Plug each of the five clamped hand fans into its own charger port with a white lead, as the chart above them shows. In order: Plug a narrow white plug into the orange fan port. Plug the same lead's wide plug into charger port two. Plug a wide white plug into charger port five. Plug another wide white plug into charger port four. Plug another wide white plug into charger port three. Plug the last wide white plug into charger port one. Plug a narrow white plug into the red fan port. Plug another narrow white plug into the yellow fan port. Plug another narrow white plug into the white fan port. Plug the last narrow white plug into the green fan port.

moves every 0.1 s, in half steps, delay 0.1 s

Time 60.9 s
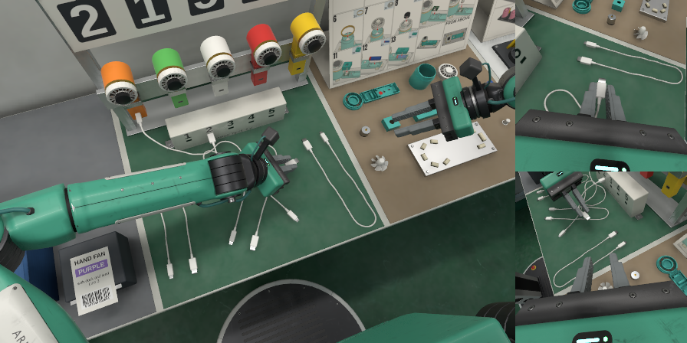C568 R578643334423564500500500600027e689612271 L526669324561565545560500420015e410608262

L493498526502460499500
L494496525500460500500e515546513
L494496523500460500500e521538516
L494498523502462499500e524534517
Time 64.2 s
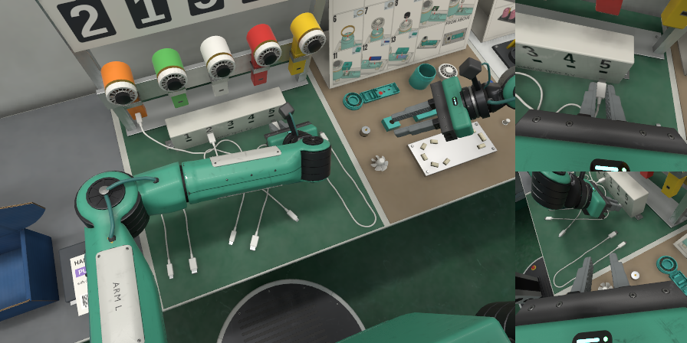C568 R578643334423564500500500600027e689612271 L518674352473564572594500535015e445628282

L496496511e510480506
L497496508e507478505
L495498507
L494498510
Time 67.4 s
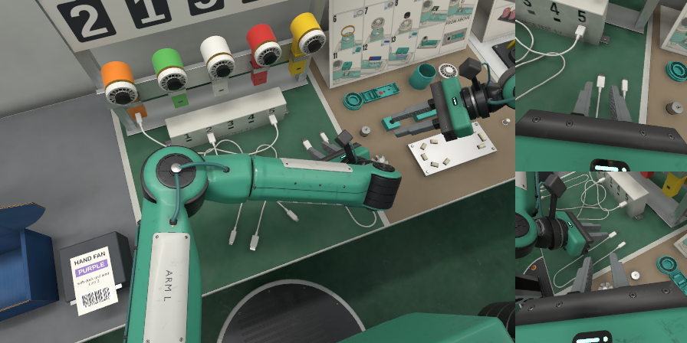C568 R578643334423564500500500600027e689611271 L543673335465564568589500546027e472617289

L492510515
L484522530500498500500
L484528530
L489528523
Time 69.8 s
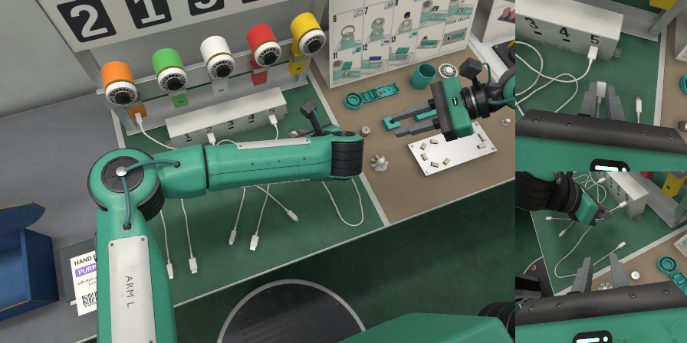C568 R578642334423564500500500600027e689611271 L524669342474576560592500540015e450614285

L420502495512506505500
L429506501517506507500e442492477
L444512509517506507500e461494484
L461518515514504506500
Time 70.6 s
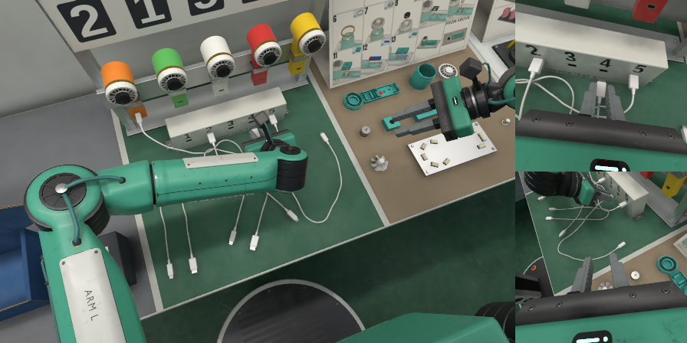C568 R578642334423564500500499600027e689612271 L505674346473564572594500535015e435614279

hold
hold
L496496506
L495496513
L495496512
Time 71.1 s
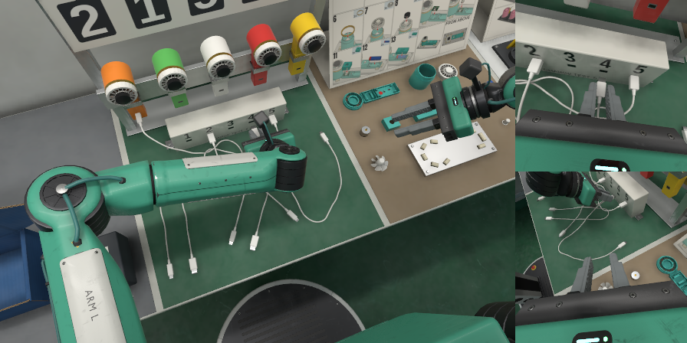C568 R578642334423564500500499600027e689612271 L505674347473564572594500535015e434615279

L495496509
L495498509
L494498510
L492498515
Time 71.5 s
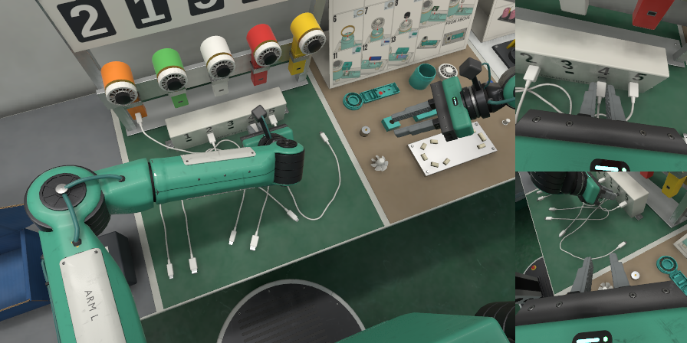C568 R578642334423564500500499600027e689612271 L504674350473564572594500535015e434615279

L490498520
L492498520
hold
L496498502
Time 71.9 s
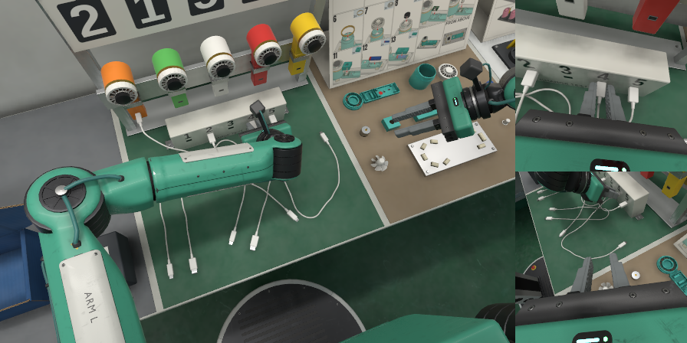C568 R578642334423564500500499600027e689612271 L504674352473565571594500535015e435615279

L500498496
L499498494
hold
R498496496500500500500
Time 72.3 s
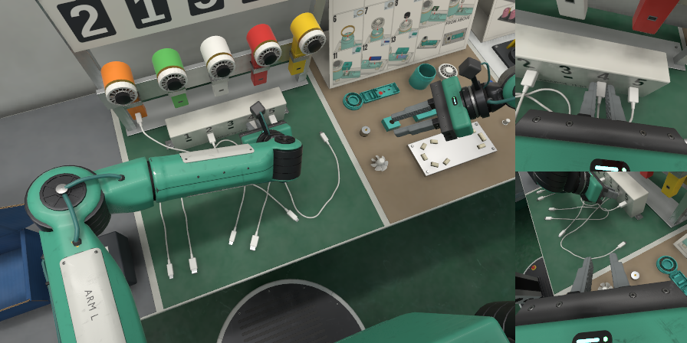C568 R578643335423564500500500600027e689612271 L504674351473564572594500535015e434615279

hold
L500498496500500500512
hold
hold
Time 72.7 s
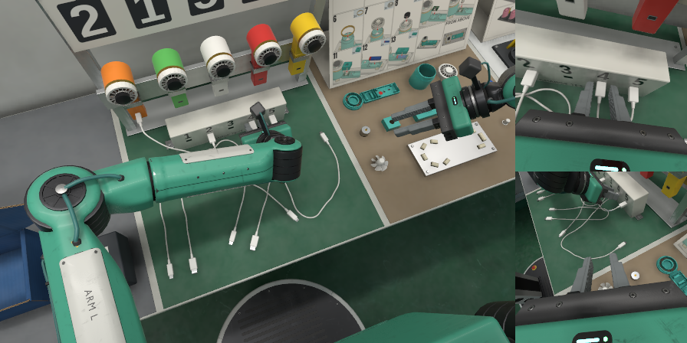C568 R578642334423564500500500600027e689612271 L504674351473564572594500535027e434615279

hold
R496498495500498500500 L499494494
R479502484500490500500 L499476480
R456504470500482500500e491500518 L497458466497504499500e482470491
R438506459500472500500e475496554 L475452448493514499500e448460467
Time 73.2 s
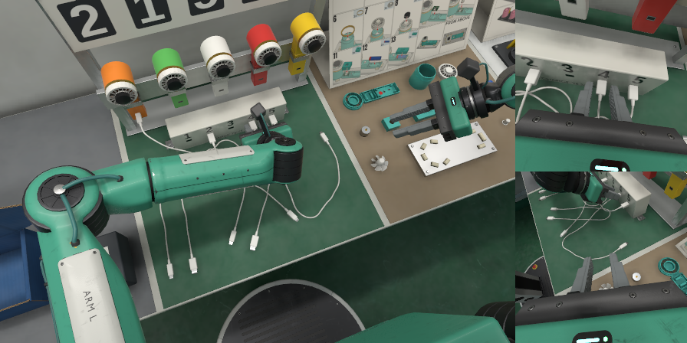C568 R576643333423564498497500600027e688612272 L504672349473564572594500535027e434614279

R428508453499466498500 L449456436489524496500e410462444
R424508450500462500500 L432466433487530495500e393468423
R426510449500462500500 L428474435488534497500e397470412
R428508453500462500500 L428476435488536497500e400472400
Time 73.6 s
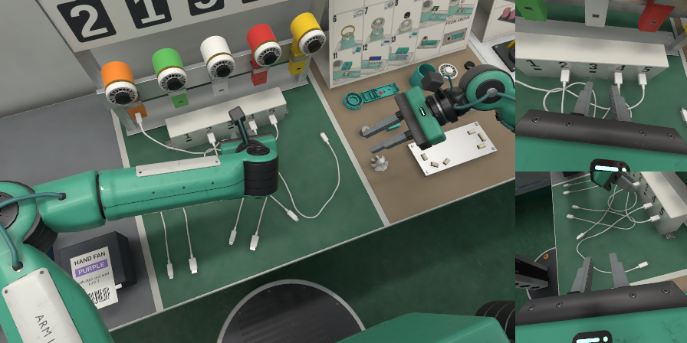C568 R561645324426564479473500596027e681612286 L495663337486569571598500519027e416606267

R428508453500462500500 L425476434487536500500e404476389
R427510451500462500500 L423478433489538501500e412482378
R427510451500462500500 L421478434493538499500e420488368
R429508450500462500500 L420476432496538497500e431490358
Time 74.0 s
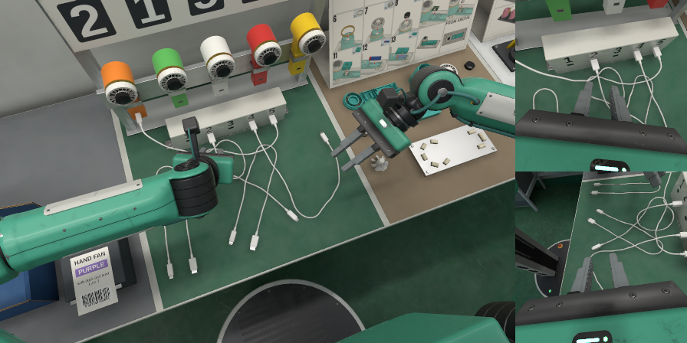C568 R543648312437564456443500582027e663613307 L477657321508576565599501487027e391599235

R427508451500464500500 L422474431499538498500
R428508453500464500500 L424474430502538499500
R430510452501462502500e397504562 L425476432504538498500
R430512452501462502500 L423476433506536495500
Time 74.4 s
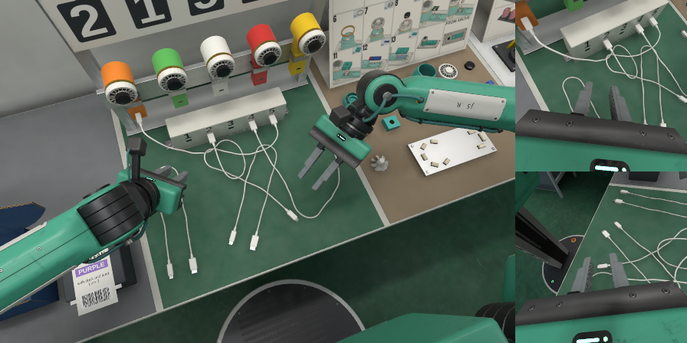C568 R529650303450564442424500565027e648615318 L462653308524576561593500463027e382600210

R431514454500464500500 L423476433508536494500
R434526456500462500500 L425476434510536493500
R444542463500464500500 L429476437509536491500
R462562472500470500500 L431478440509532491500
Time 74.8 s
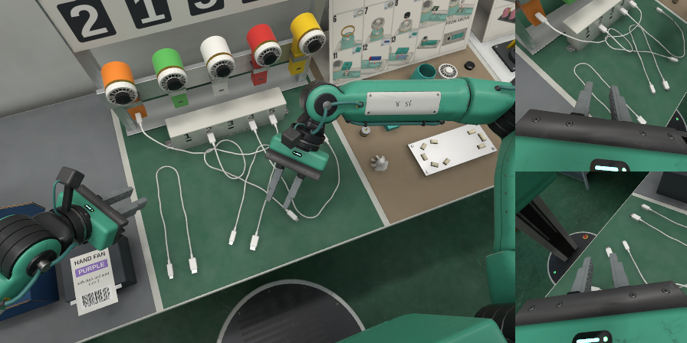C568 R512655292472564429407500537027e618619330 L443647291545570555577500436027e380609173

R479572484501478502500e444536508 L437478444507528492500
R492566493e470528501 L450482453505518496500
R501548497500498500500 L465486466501508497500
R504526498 L484492481499504498500
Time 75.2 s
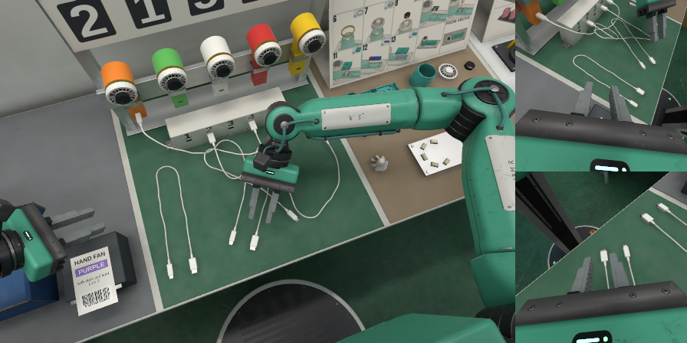C568 R507669289482564426403500524027e610625331 L430643281557565550566501425027e383612162

hold
L500500500
hold
hold
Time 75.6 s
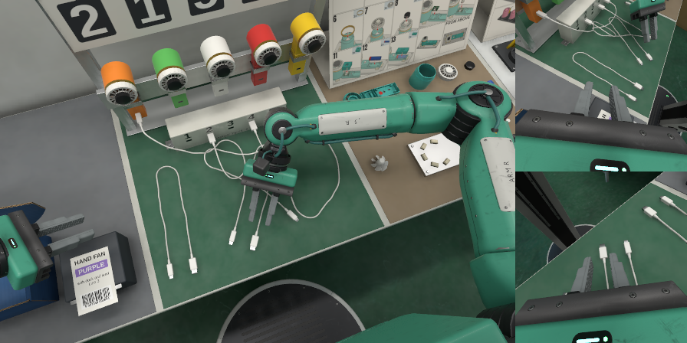C568 R507672289482564425403500524027e610627331 L428643279559564549564500424027e384612159

hold
R504498500 L504498500
R506500499 L507498501
hold
hold
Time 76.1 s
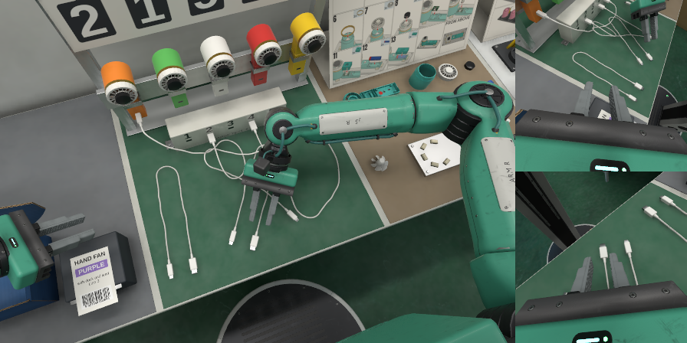C568 R507672289482564426403500524027e610627331 L428643279559564549564500424027e383612160

R502498499
hold
R498504492
R494514474
R491524462
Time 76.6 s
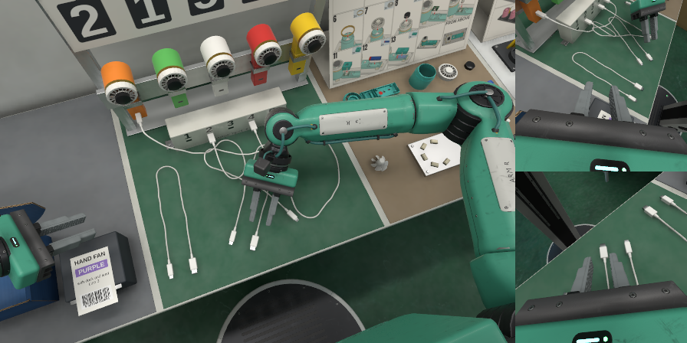C568 R507673288482564426403500524027e610627331 L428643279559564549564500424027e383612160

R490530465501500502500
R493530477
R497528486
R500524491
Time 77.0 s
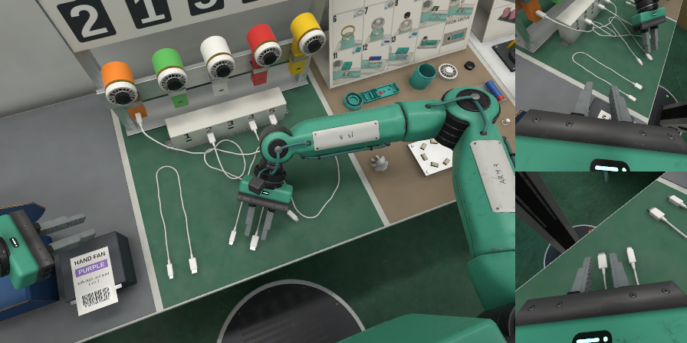C568 R504680281481564426403500524027e607632330 L428643279559564549564500424027e383612160

R502518495
R503510496
hold
R502500499
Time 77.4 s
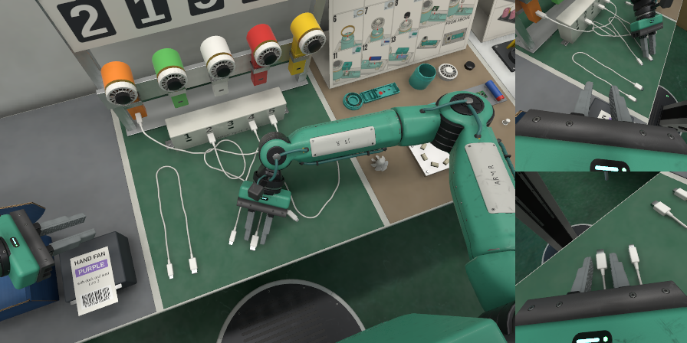C568 R504684280481564426403500524027e607633330 L428643279559564549564500424027e383612160

R502498499500500500473
R502498499
hold
hold
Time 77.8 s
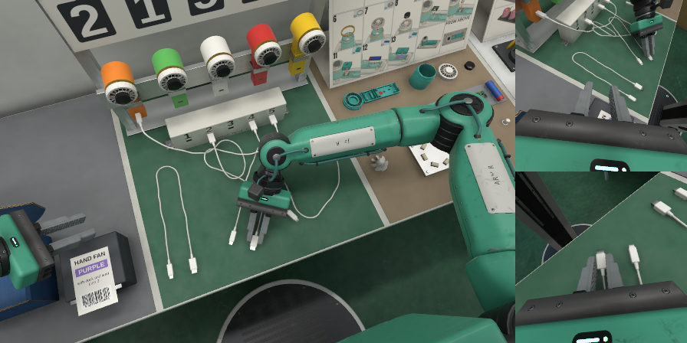C568 R504684280482564426403500524015e606634330 L428643279559564549564500424027e383612160

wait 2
R502480499500504500500
R502460499500508500500
R501456502501518502500e523472502
R499460507500528500500
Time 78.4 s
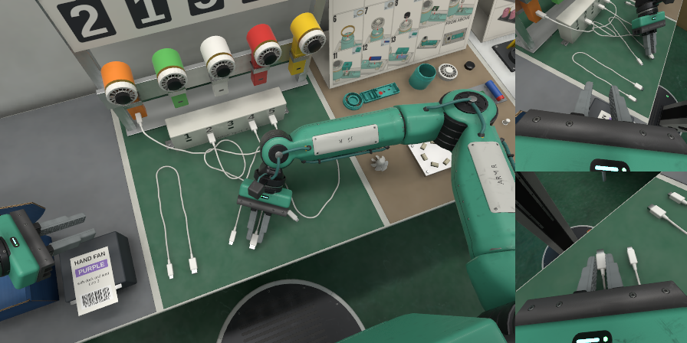C568 R504678280478564427404500529015e610630330 L428643279559564549564500424027e383612160

R499466512500534500500
R497472517500536500500
R495476522500538500500
R496480524500538500500
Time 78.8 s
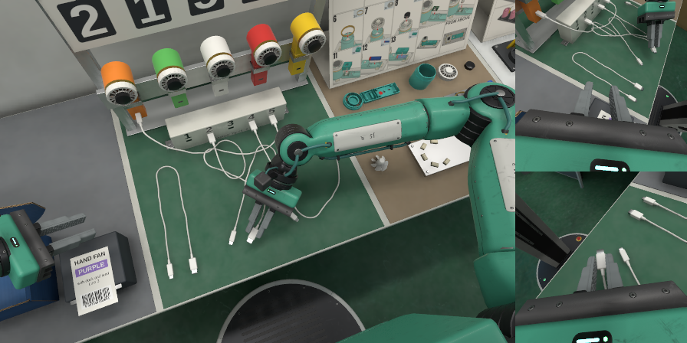C568 R503671284460565435415500553015e619625330 L428643279559564549564500424027e383612160

R495486527501538502500
R496490529501538502500e532476493
R496492529500538500500e529470495
R495492531500538500500e520472495
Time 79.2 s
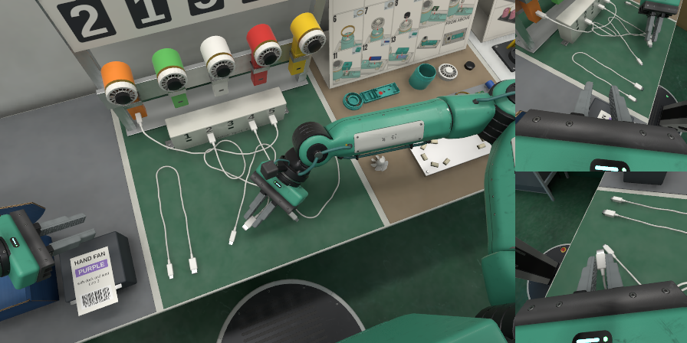C568 R502669289444564448431500573015e624621328 L428643279559564549564500424027e383612160

R494496529500536500500e516470497
R495498531500536500500e513462498
R495498531500538500500e506456499
R495498531502538499500e500456500
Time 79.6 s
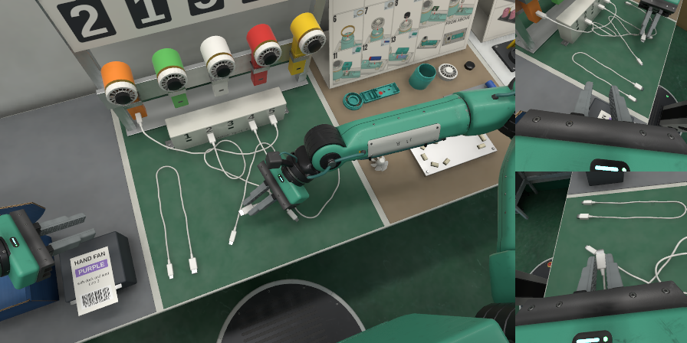C568 R500668296432564465454500589015e628613328 L428643279559564549564500424027e383612160

R495498531502538499500
R497500530500538500500
R497498530500538500500
R495498531500538500500
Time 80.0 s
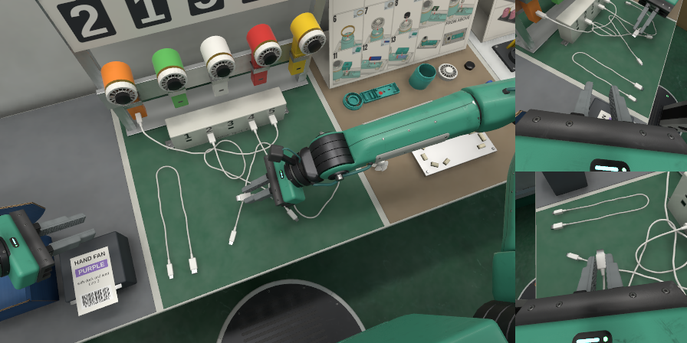C568 R499668304425565489485500599015e629609327 L428643279559564549564500424027e383612160

R496498533500538500500
R496498533501540502500
R496498533501540502500e487540502
R498498532500538500500e479530503
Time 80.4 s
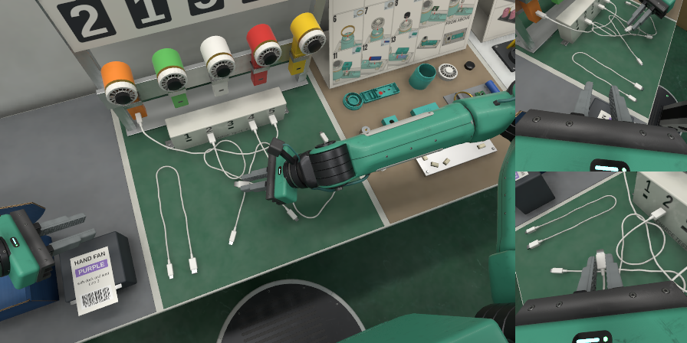C568 R498668310424565508511500599015e629618327 L428643279559564549564500424027e383612160

R497498530502538499500
R497498530502538499500
R498498532500538500500
R497500530500538500500e461518508
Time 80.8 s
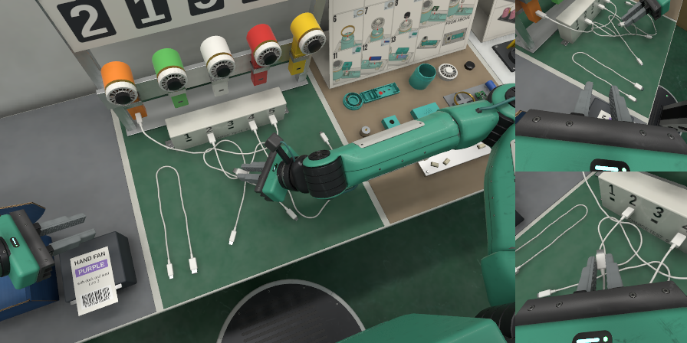C568 R496668318430565530539499592015e624625328 L428643279559564549564500424027e383612160

R497500530500538500500
R497498530502538499500
R497500530502538499500
R497502530500538500500
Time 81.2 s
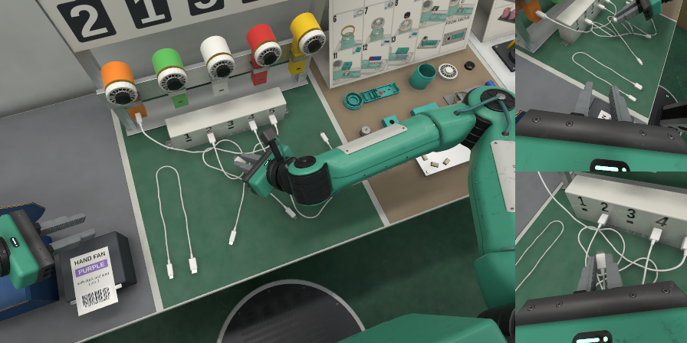C568 R495668325441565549564500577015e615629330 L428643279559564549564500424027e383612160

R497502530500538500500e449510505
R497502530502536499500e449506505
R499504530502534499500e452510501
R498506528500532500500e458512500
